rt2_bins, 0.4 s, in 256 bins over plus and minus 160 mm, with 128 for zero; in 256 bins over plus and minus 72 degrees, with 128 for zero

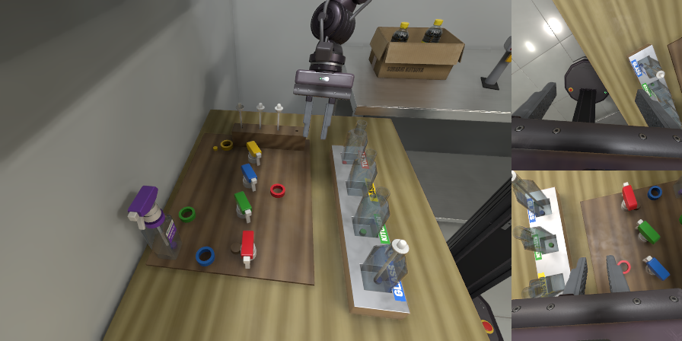R 314 -493 234, 44 24 -87, 47 -88 0, 26. L 441 -51 386, 0 0 -100, 0 -100 0, 110. Base. Camera 723 -285 562, -52 -49 -70, -67 74 -2

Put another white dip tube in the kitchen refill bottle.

0 98 59 126 129 125 123 195 128 128 128 128 128 128 0 128 128 128
